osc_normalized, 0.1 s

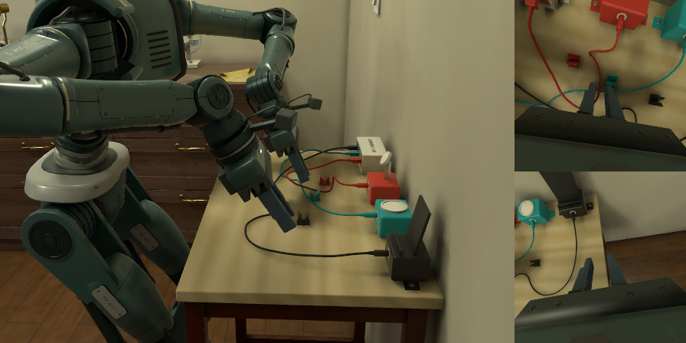R 362 -351 135, 52 3 -85, 5 -100 0, 26. L 403 22 48, 40 -2 -92, -5 -100 0, 18. Base. Camera 359 -1059 496, -5 92 -38, 100 4 -2

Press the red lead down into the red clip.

[0.000, 0.000, 0.000, 0.000, 0.000, 0.000, 0.52, 0.002, 0.001, -0.043, 0.000, 0.000, 0.000, 0.67, 0.000, 0.000, 0.000]
